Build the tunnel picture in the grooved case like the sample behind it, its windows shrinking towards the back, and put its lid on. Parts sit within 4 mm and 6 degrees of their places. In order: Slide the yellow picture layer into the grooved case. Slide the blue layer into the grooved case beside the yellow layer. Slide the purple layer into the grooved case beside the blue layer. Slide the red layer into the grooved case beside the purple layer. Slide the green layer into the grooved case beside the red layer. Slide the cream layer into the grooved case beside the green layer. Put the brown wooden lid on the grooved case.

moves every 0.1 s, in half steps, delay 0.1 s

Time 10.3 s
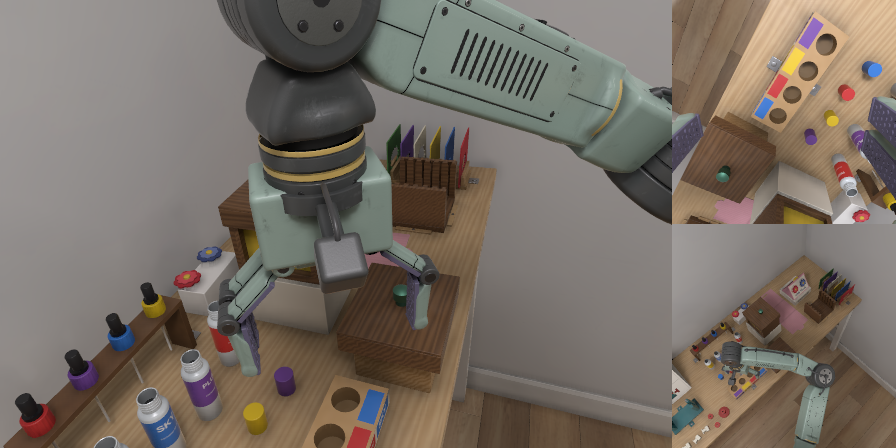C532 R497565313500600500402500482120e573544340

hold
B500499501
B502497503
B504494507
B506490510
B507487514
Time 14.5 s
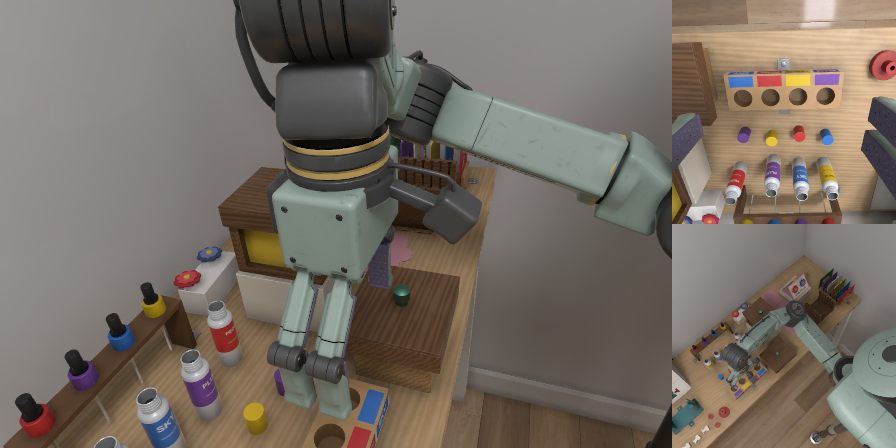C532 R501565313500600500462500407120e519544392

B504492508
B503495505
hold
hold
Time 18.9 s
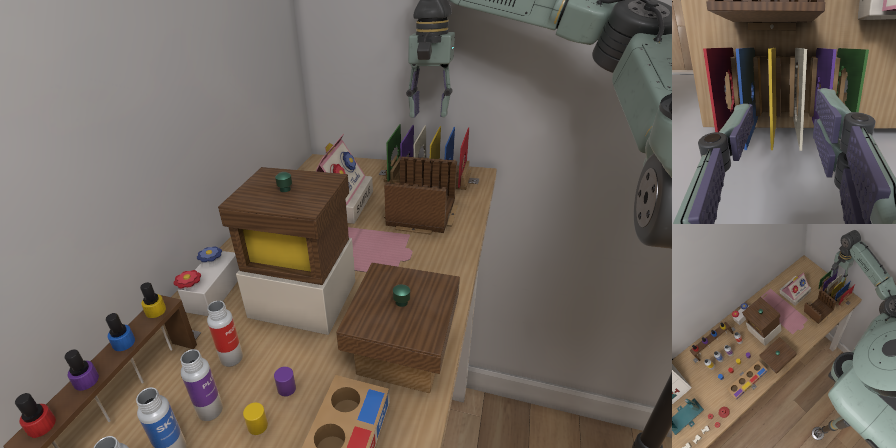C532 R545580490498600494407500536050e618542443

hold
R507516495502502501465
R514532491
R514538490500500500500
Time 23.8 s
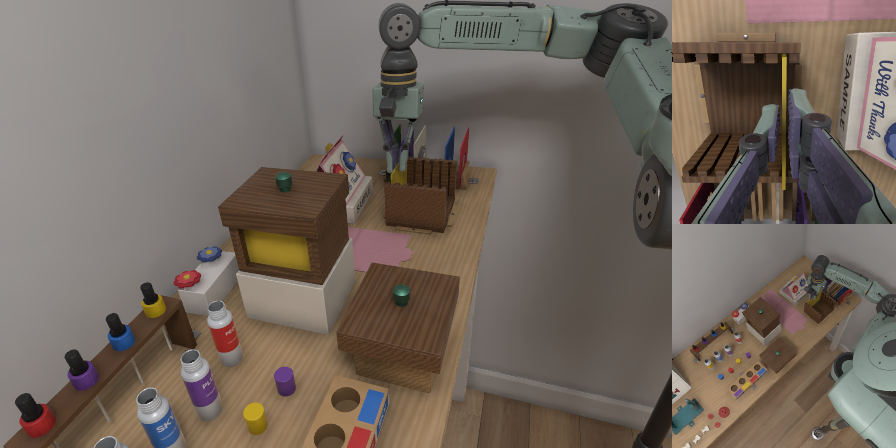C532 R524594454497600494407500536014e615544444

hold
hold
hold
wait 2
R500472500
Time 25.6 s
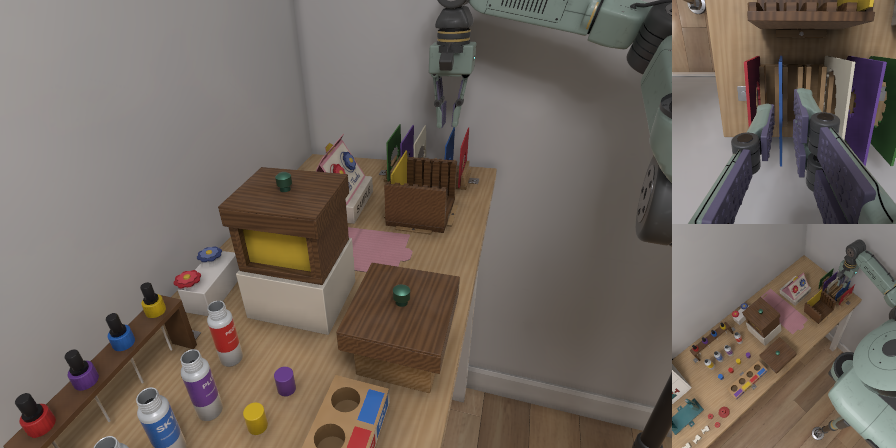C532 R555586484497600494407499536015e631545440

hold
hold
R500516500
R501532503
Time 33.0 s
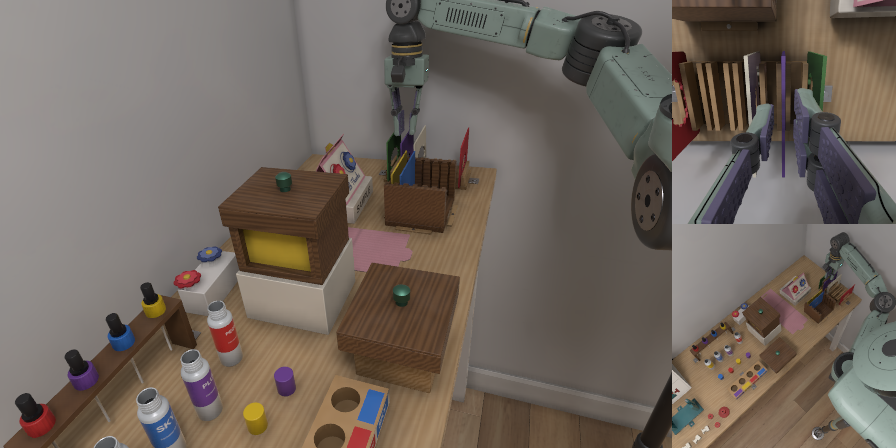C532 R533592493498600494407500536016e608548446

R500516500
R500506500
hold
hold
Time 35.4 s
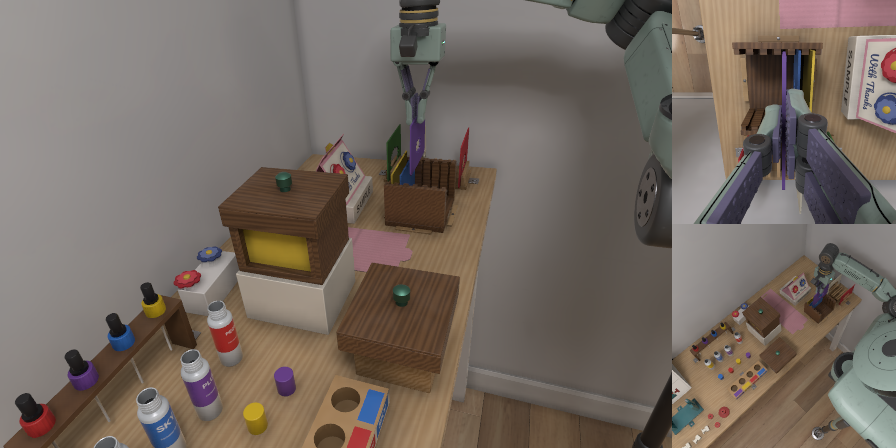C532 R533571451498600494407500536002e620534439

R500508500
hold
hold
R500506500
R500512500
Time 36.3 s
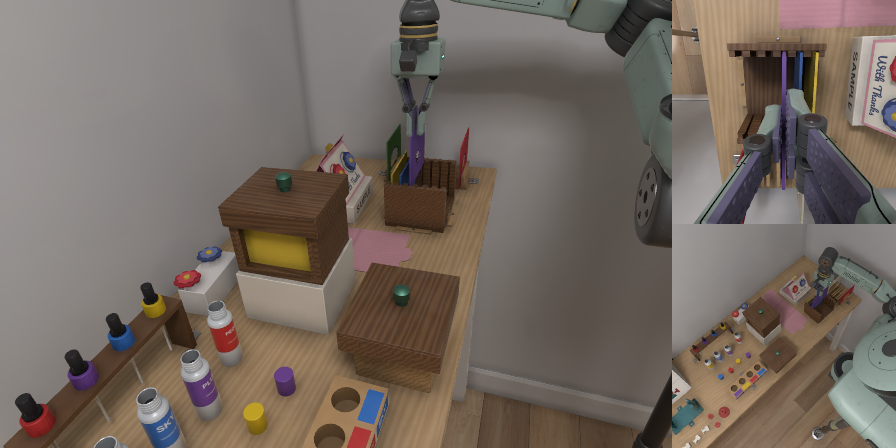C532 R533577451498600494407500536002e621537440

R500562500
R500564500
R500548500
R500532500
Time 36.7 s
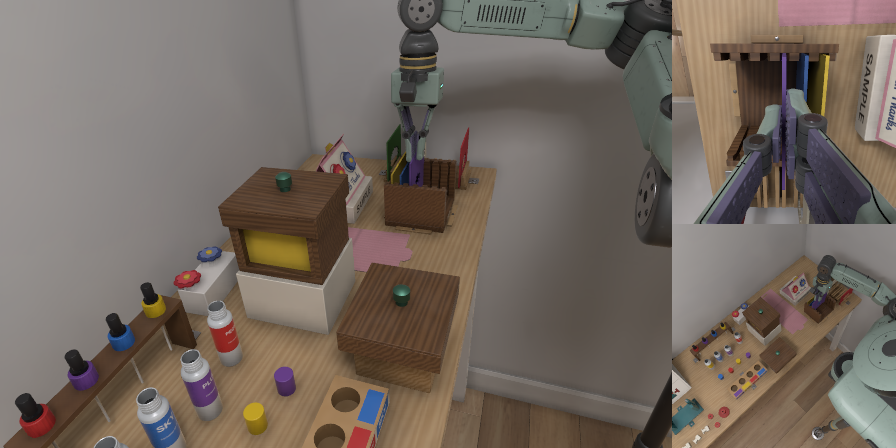C532 R533590451498600494407500536002e623543442

R502518501
R502510501502500501510
hold
R500500500500500500503
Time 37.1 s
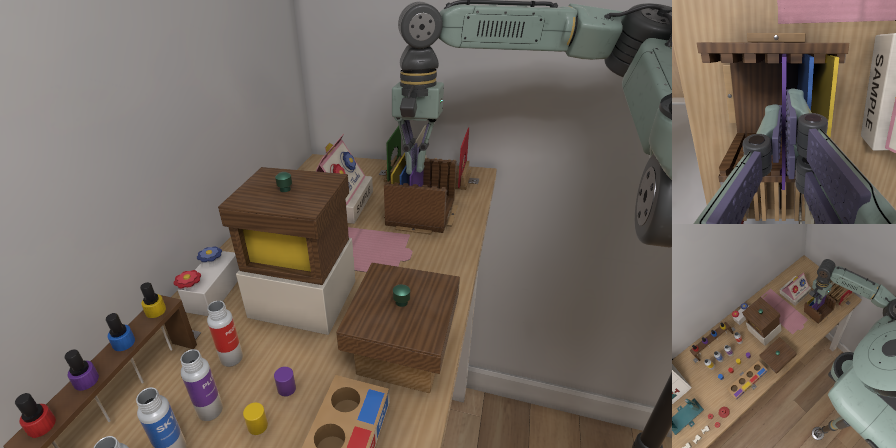C532 R533594451497600495407500536008e623545442

hold
hold
hold
hold
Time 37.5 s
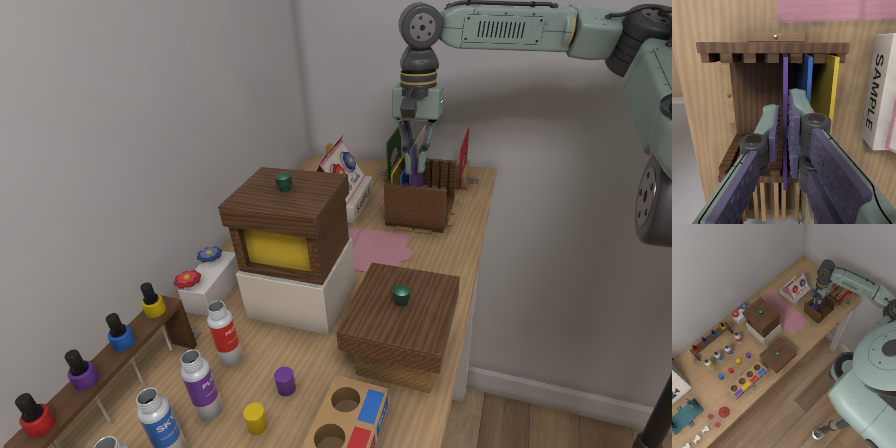C532 R533594451497600494407500536006e623545442

hold
hold
R500472500e496480495
R503446504
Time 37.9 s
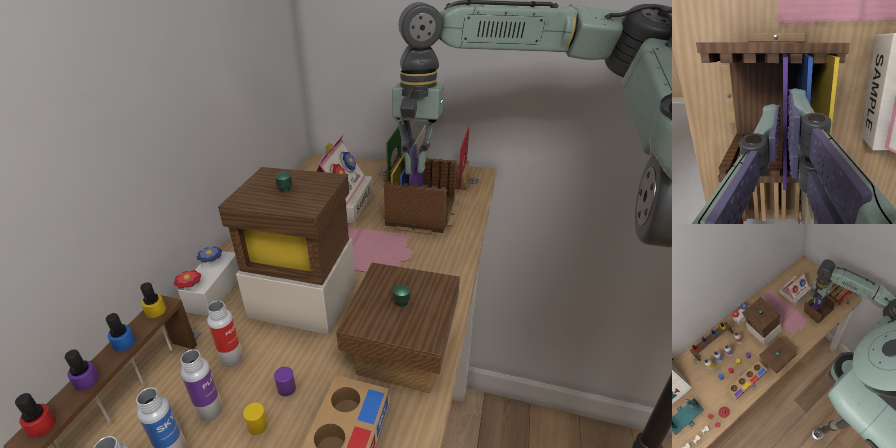C532 R533593451498600494407500536006e623543442

R524446524
R548458547500500500510
R563480565e539500486
R572496574e540508487
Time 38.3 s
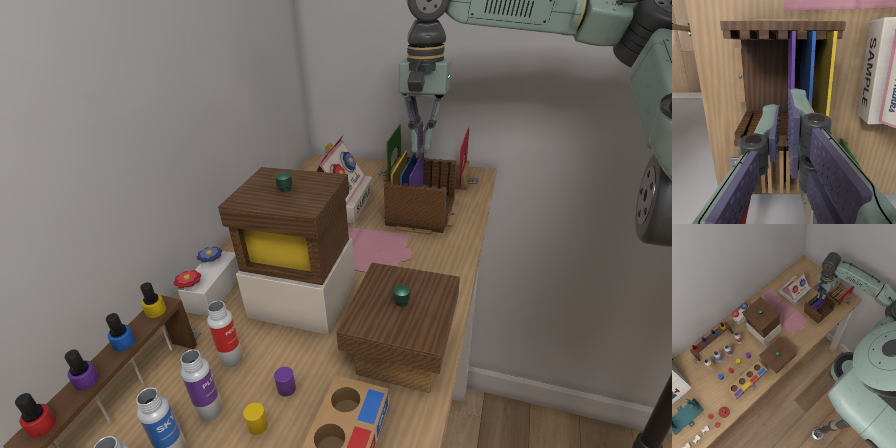C532 R540582458497600494407499536008e628541439

R577504578e540516489
R575504577e535514489
R569506572e524510492
R559508560e519508494
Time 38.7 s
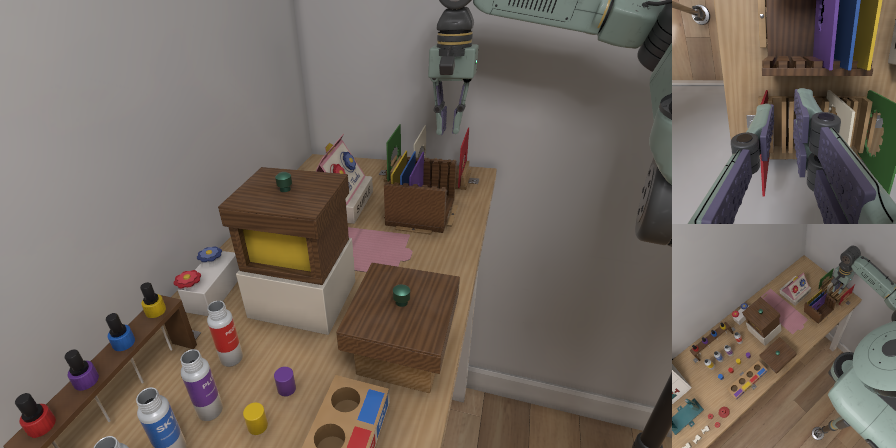C532 R556583475497600494407499536016e636544437

R539518538
R516524517
R504518505
hold
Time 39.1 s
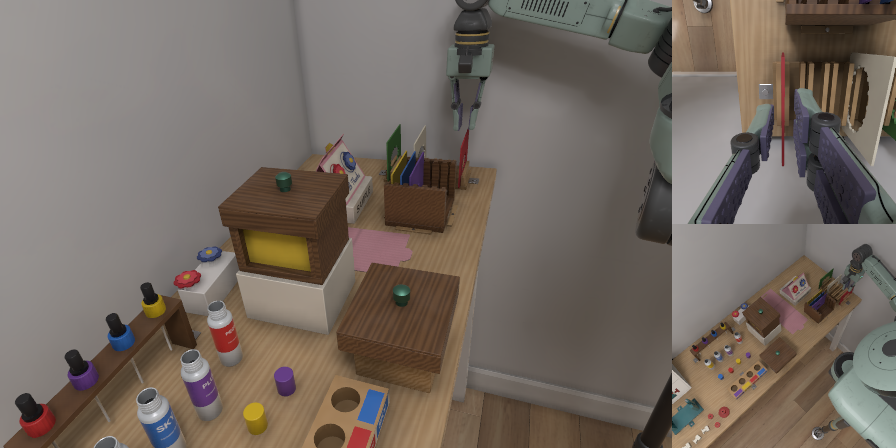C532 R563587482497600494407500536016e638547437

hold
hold
R499516502
R501532503
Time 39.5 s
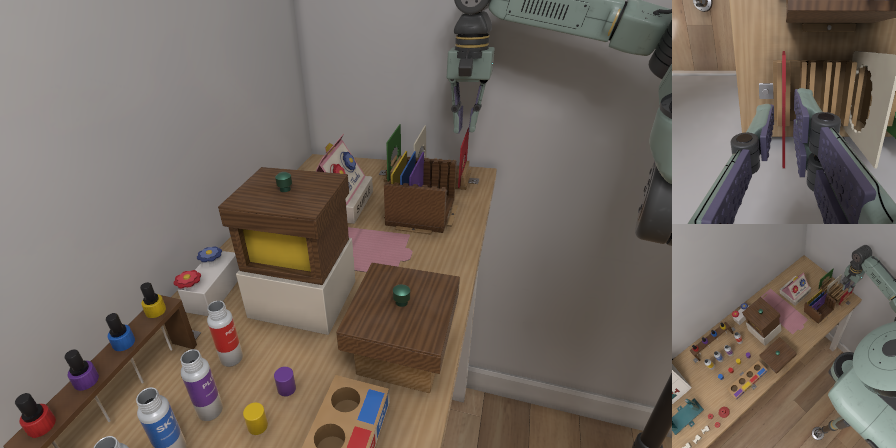C532 R563587482497600495407500536016e638547437

R502536501
R500528500500500500484
R498516499
hold
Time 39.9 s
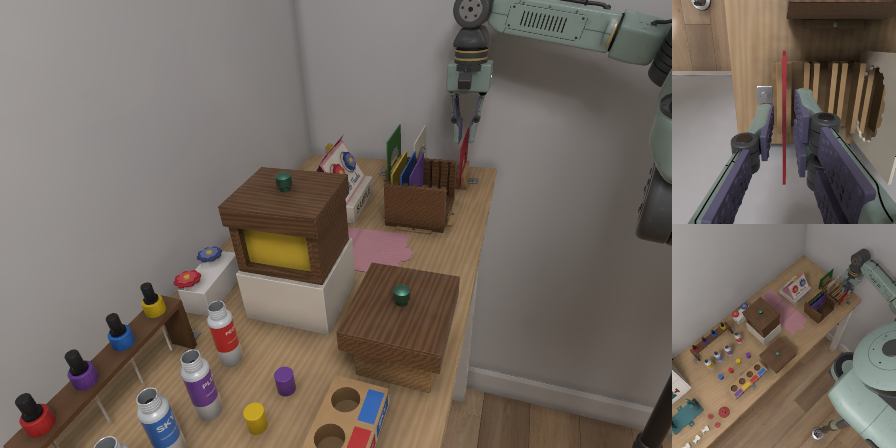C532 R563594482498600494407500536012e639551437

hold
hold
R500478500
R500454500e493472496
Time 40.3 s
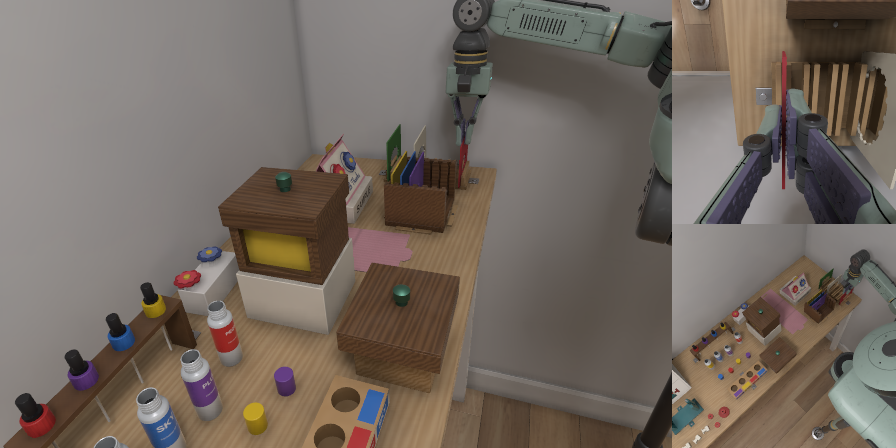C532 R563594482498600494407500536002e639550437

R500430500e490458493
R500412500e482454495
R497400496e479450493
R490404488e474450493
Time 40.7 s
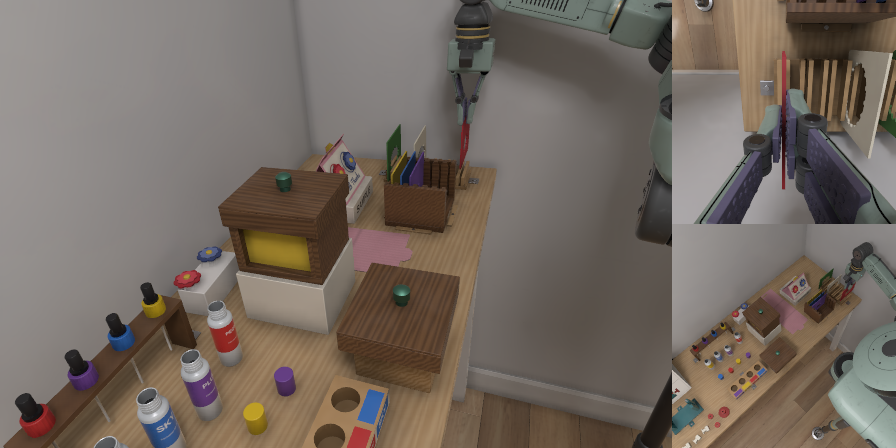C532 R563577482497600494407500536002e636540436

R470432462e478462495
R448464435e481474497
R435486421e482482500
R432496417e478486504
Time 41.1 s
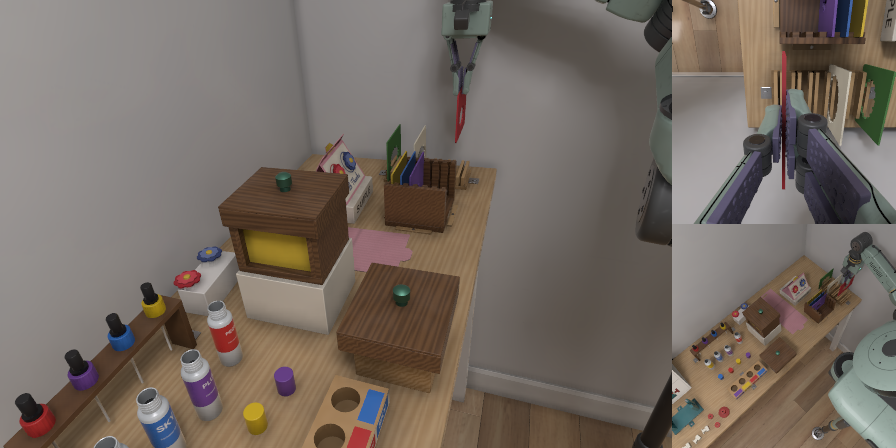C532 R555565472498600495407500536002e631533435

R434500418e474492507
R437504422e468502513
R447514434
R459528449
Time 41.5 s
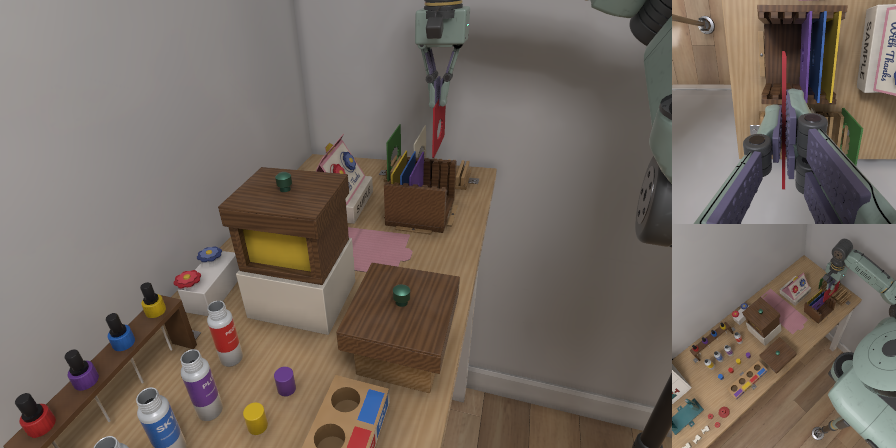C532 R541565454498600495407500536002e625532437

R479534471
R493532492
R500518500
hold
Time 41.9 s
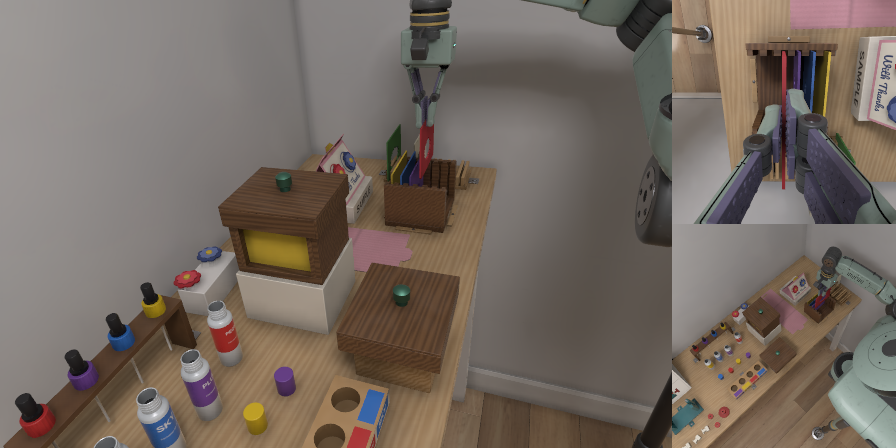C532 R537571449498600494407500536002e624535439

hold
R501506503
R500512504
R499520502
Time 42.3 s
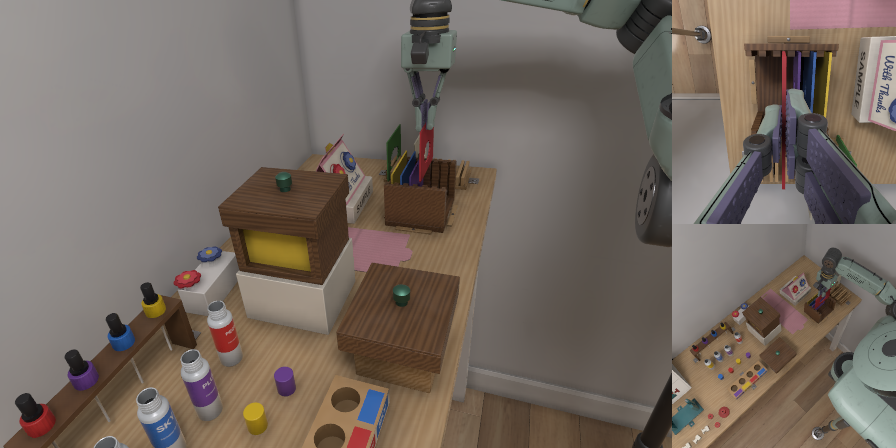C532 R537572449498600494407500536002e624536439

R500526500
R500540500e508512502
R500554500
R500562500
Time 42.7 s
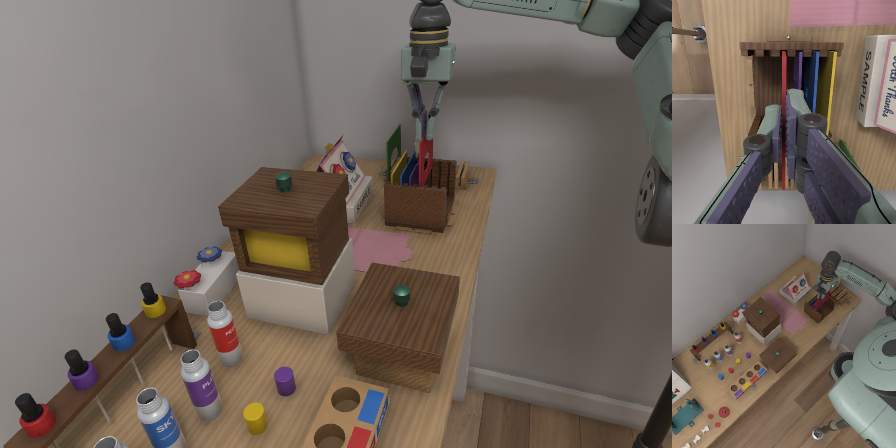C532 R537580449498600494407500536002e626539440

R500560500
R500550500
R500532500
R500518500
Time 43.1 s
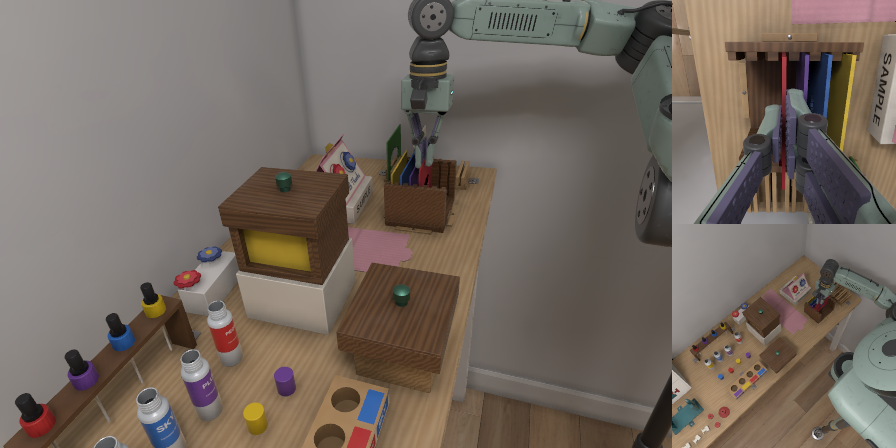C532 R537592449498600494407500536002e627545441

R500508500500500500510
hold
hold
hold
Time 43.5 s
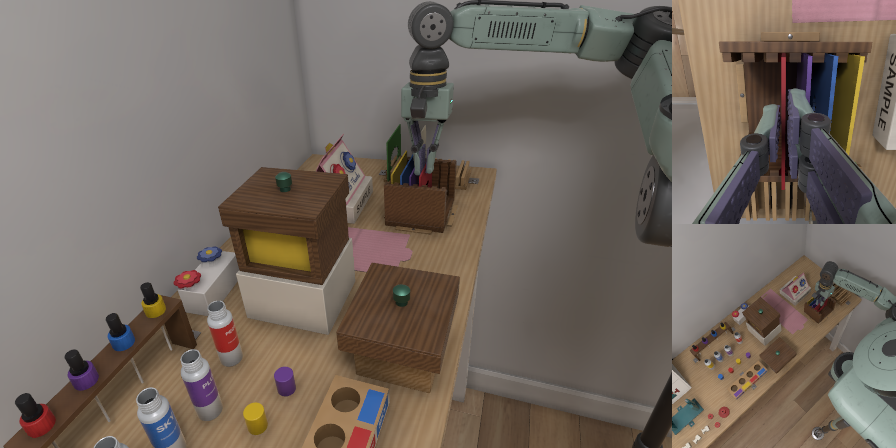C532 R537594449498600494407500536012e627546441

hold
R497500501500500500493
hold
R500502500
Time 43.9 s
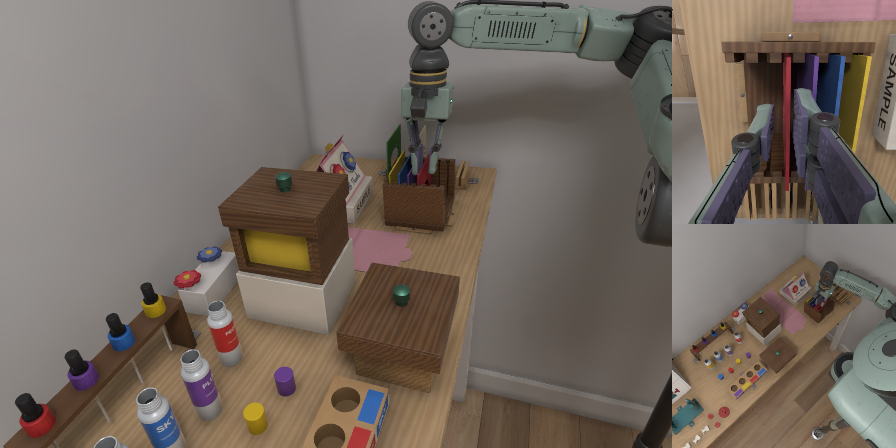C532 R537593449498600494407500536012e627546441

hold
hold
hold
R500474500e498480495
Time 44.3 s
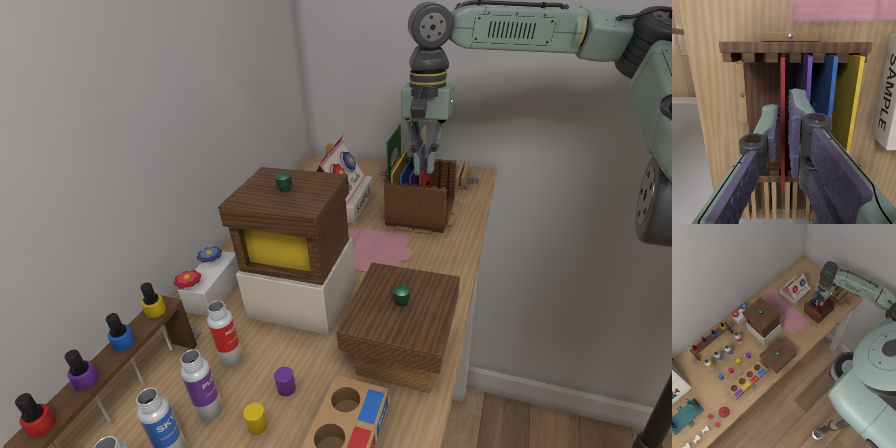C532 R537594449498600494407500536007e627546441

R498450504
R494444524
R489456551500500500509
R481476576
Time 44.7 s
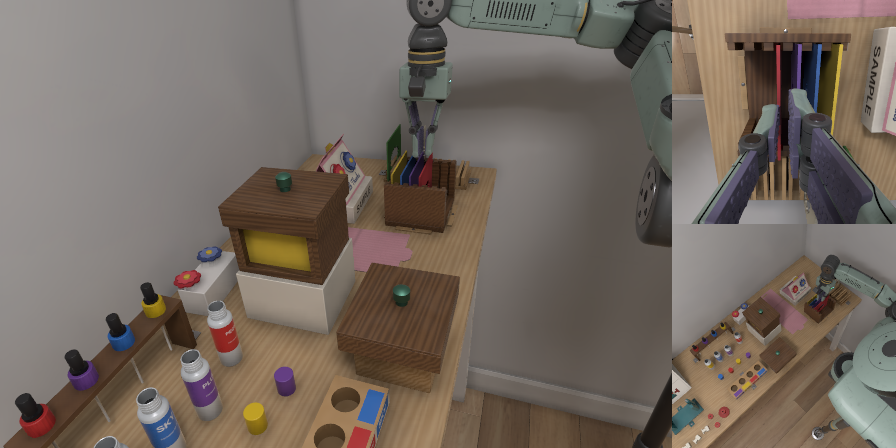C532 R536583455498600494407500536008e624541441

R479496588e455500513
R478504594e452506514
R479504597e445508514
R479506597e443504511
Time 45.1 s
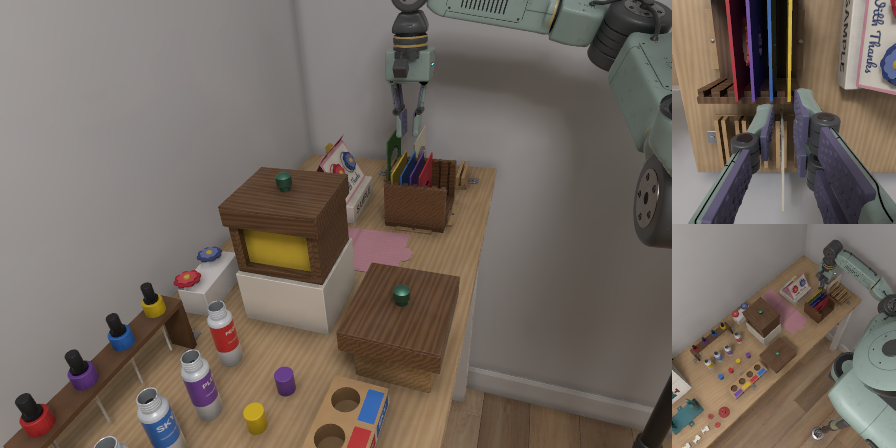C532 R531582475498600493407500536016e613542444

R478506594
R480508586
R484512570
R489518542
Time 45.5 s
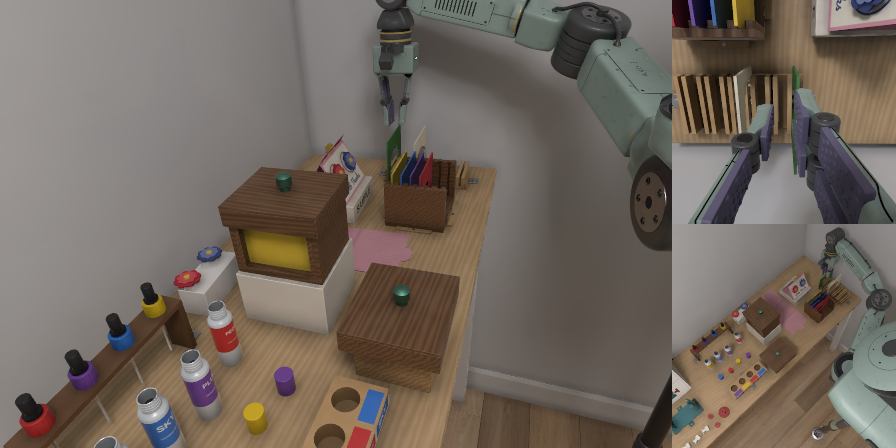C532 R526584494497600493407500536016e599544446

R495522518
R499516506
hold
hold
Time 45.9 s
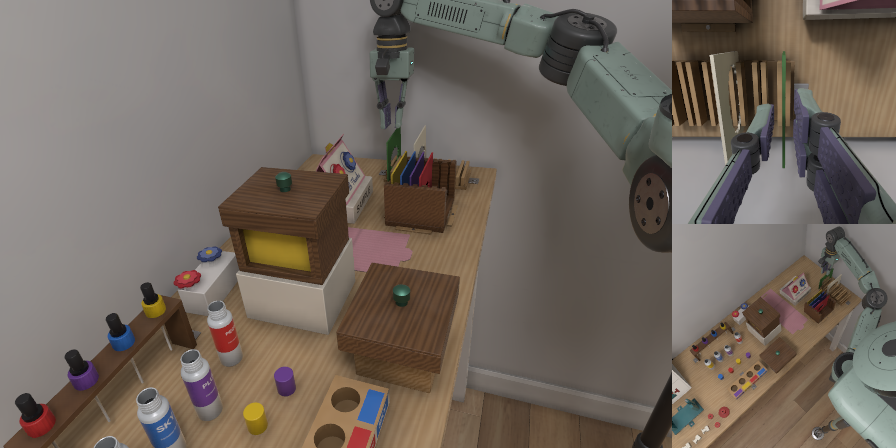C532 R526587496498600494407500536016e597546446

hold
R500516500
R501534503
R501536503
R500528500500500500484e506506501
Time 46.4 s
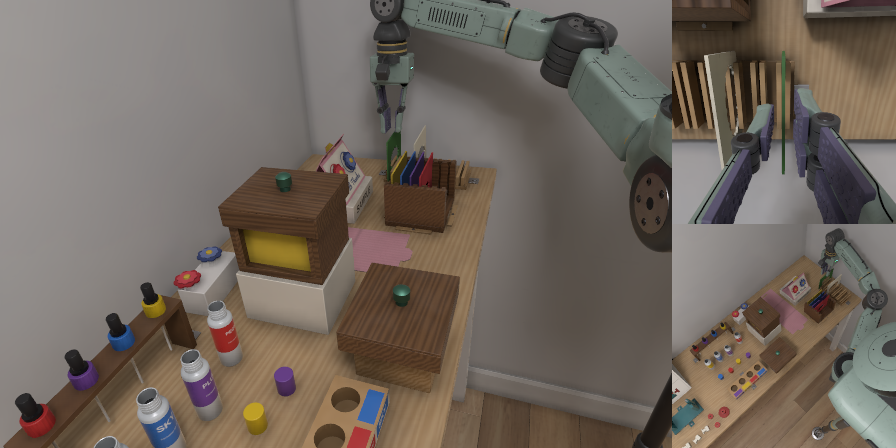C532 R526592496498600494407500536016e599549447

R501516498
hold
hold
hold
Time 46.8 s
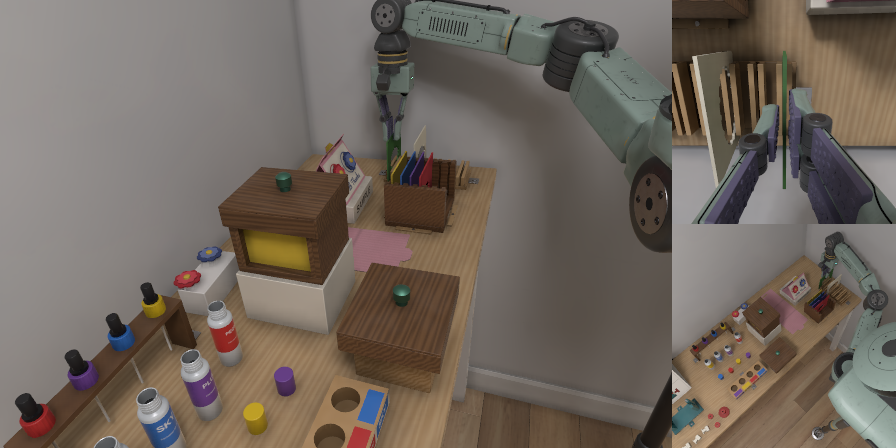C532 R526594496498600494407500536002e599549447

hold
hold
R500480500
R500456500
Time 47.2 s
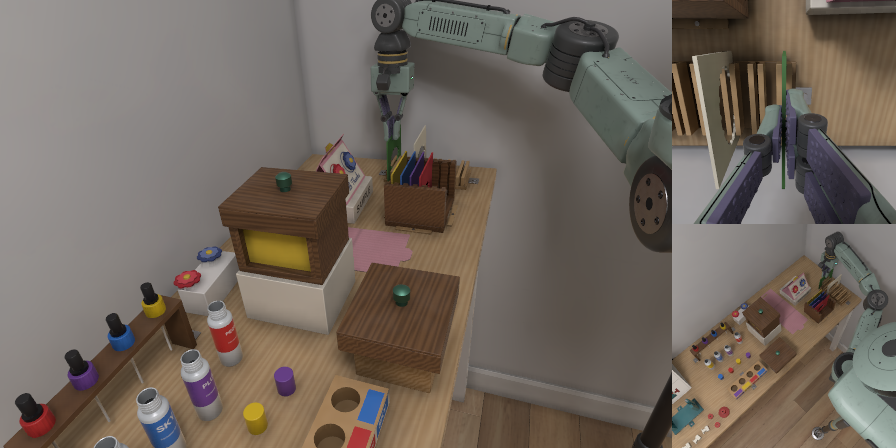C532 R526594496498600494407500536002e599548447

R500430500
R500416500
R499404497e473450483
R502404488e478448482
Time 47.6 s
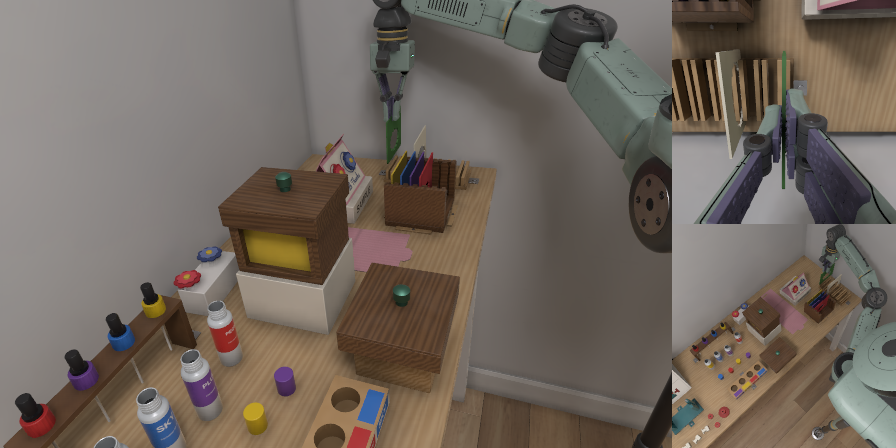C532 R526578496497600494407500536002e594540444

R512428459e521462486
R524458429e561476491
R531482410e581486492
R531496401e582492491
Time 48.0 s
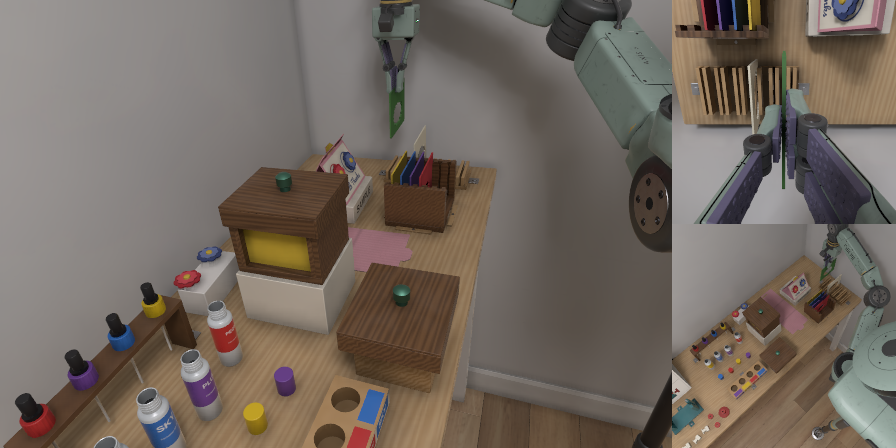C532 R529564485498600496407499536002e605534442

R531500401e574494487
R531502401e566496485
R530502403e560496484
R530504403e556496484
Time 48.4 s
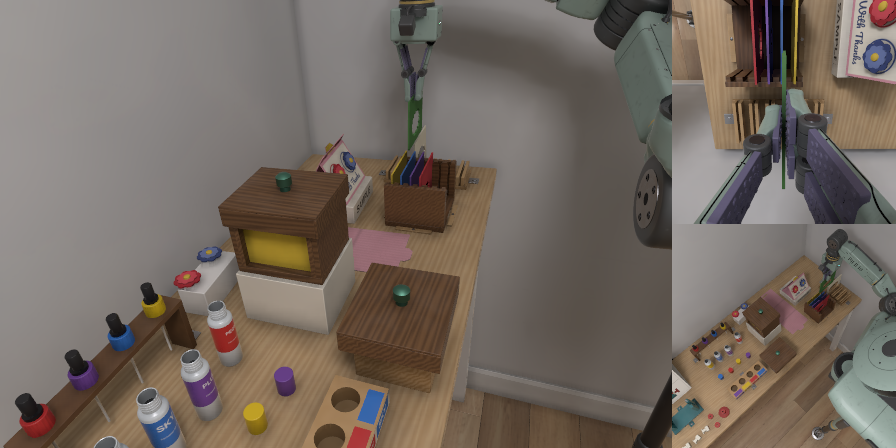C532 R536564463497600496407499536002e620532438

R525514421e545502487
R519528442e533510492
R510534467e521516499
R504532488e510516503
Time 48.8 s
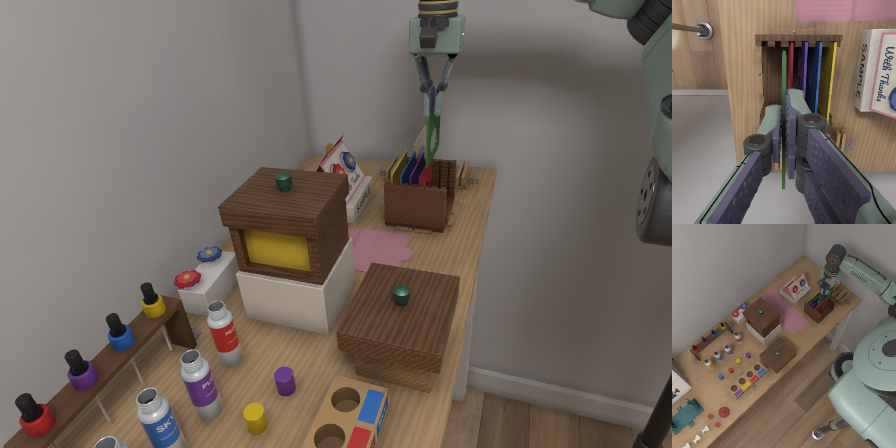C532 R541568448498600495407500536002e628533436

R498520499e504508502
hold
hold
hold
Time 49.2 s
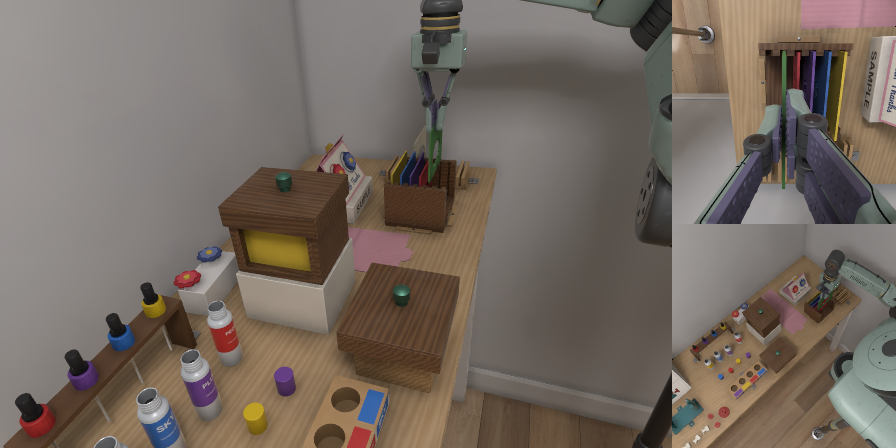C532 R541572447498600494407500536002e628534437

R502506501
R502512501
R502518501
R502526501
R500542500
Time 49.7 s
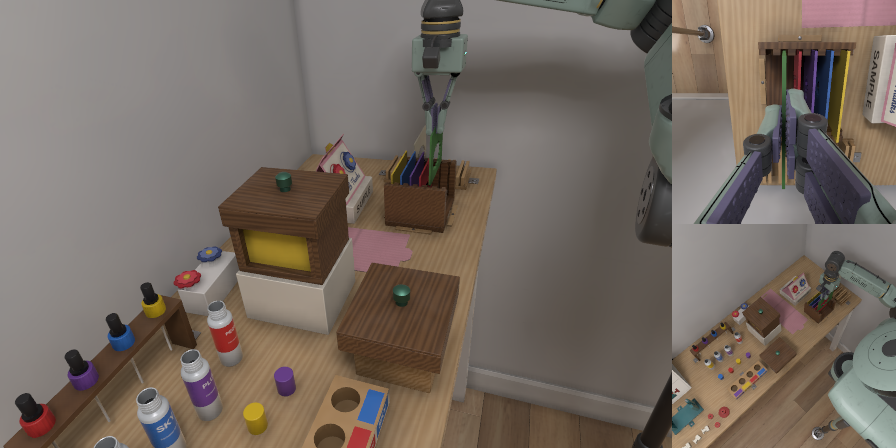C532 R541575448498600495407500536002e629537437

R500554500
R500562500
R500562500e509524505
R500548500
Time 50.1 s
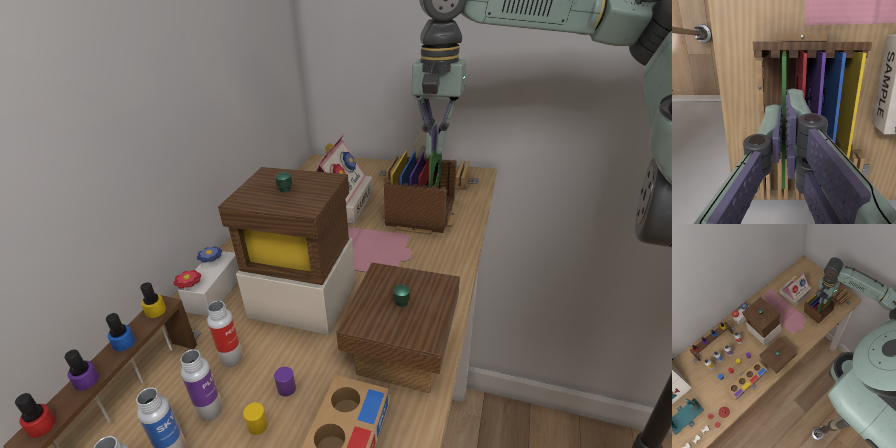C532 R541587448498600494407500536002e631543439

R500532500
R500518500
R500508500500500500510
hold
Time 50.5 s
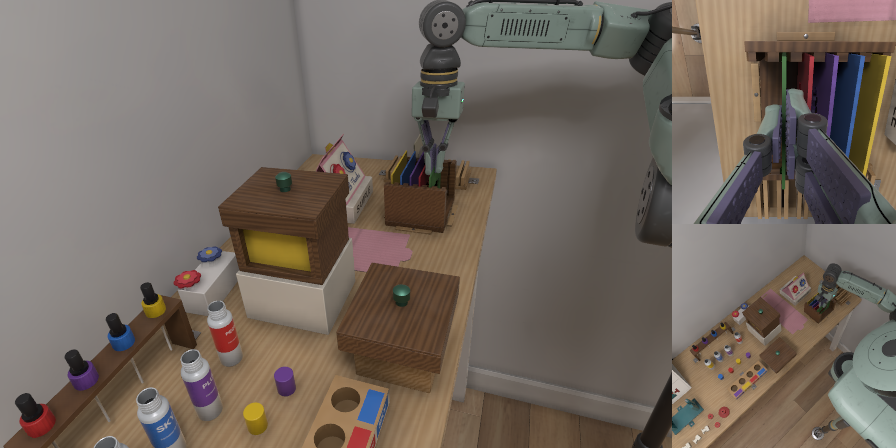C532 R541593448498600495407500536002e632545439

R500500500500500500505
hold
hold
hold
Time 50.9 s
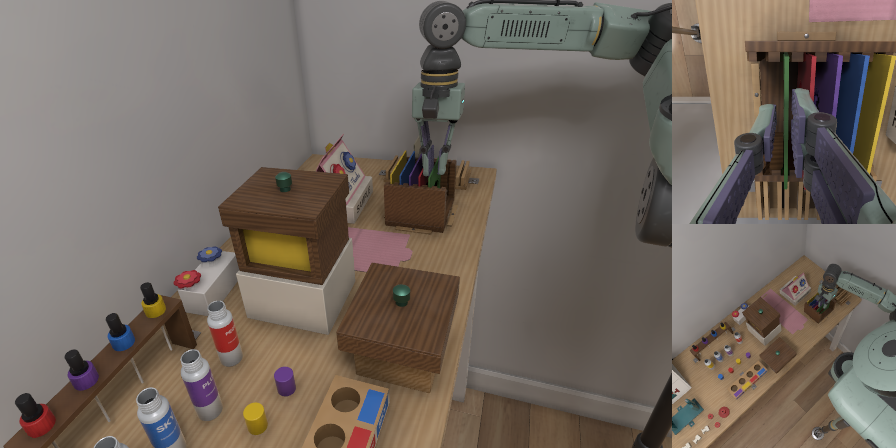C532 R541594448498600494407500536007e632545439

hold
hold
hold
R500472500
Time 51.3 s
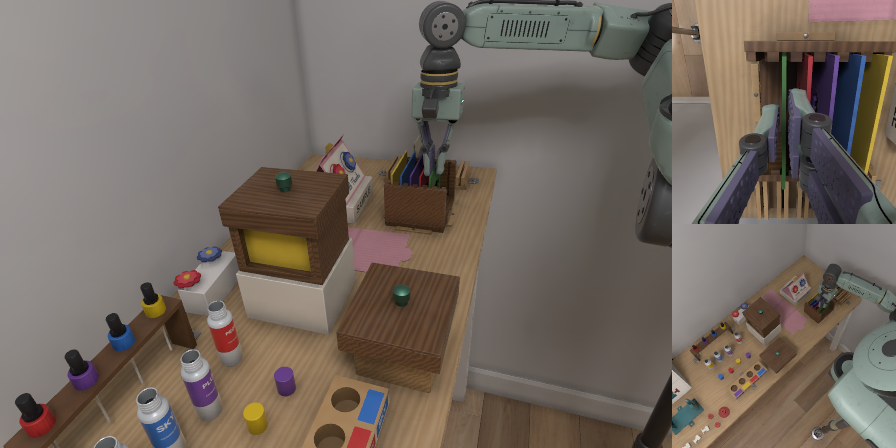C532 R541594448498600495407500536007e632545439

R500448504
R499446533
R500460565500500500509e481482501
R500478590e476492508
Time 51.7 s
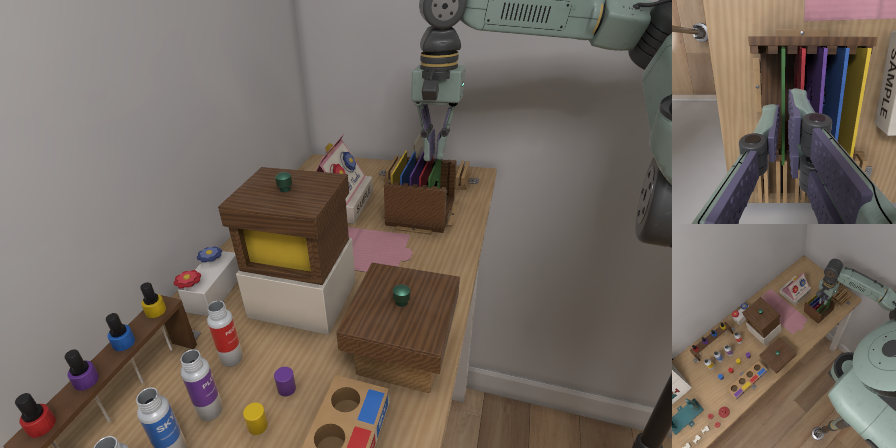C532 R541584453497600495407500536007e629541439

R499496601e470508514
R497506605e463508515
R497508605
R498506598
